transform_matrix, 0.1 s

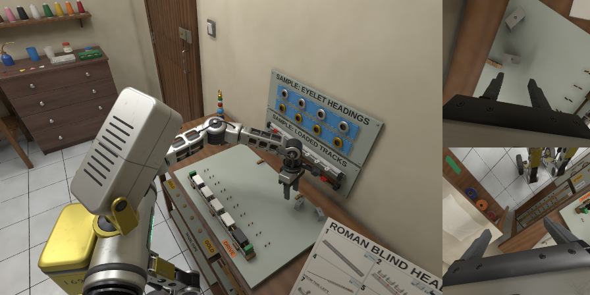R 270 -300 315, 0 0 -100, 0 100 0, 110. L 598 239 96, 10 -12 -99, -78 -63 0, 52. Base. Camera 259 -367 862, 8 77 -64, 99 -11 -1
right matrix: -1.000 0.000 0.000 0.270 0.000 1.000 0.000 -0.300 0.000 0.000 -1.000 0.315; gripper: 0.110
left matrix: 0.622 -0.777 0.097 0.598 -0.767 -0.630 -0.122 0.239 0.156 0.002 -0.988 0.096; gripper: 0.052
base: 0.000 0.000 0.000

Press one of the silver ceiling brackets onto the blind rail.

right matrix: -1.000 0.000 0.000 0.270 0.000 1.000 0.001 -0.300 0.000 0.001 -1.000 0.315
left matrix: 0.631 -0.768 0.108 0.629 -0.758 -0.640 -0.128 0.225 0.167 -0.001 -0.986 0.090
